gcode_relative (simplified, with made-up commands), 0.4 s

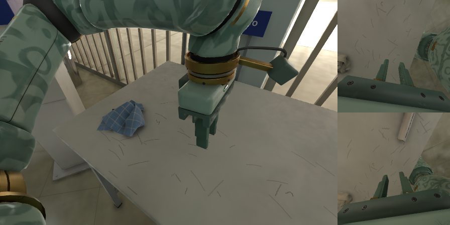R 411 -185 201, -2 5 -100, -86 -51 -1, 31. L 406 100 194, 0 -13 -99, -100 -3 0, 29. Base. Head 35 42. Camera 206 48 425, 61 42 -67, 57 -82 0

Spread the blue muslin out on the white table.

T1 G91 G1 X7.6 Y-1.3 Z-0.8 A-2.3 B-2.0 C12.8 S33.6
T2 G91 G1 X4.0 Y69.1 Z-15.0 A1.4 B-0.1 C3.8 S28.6
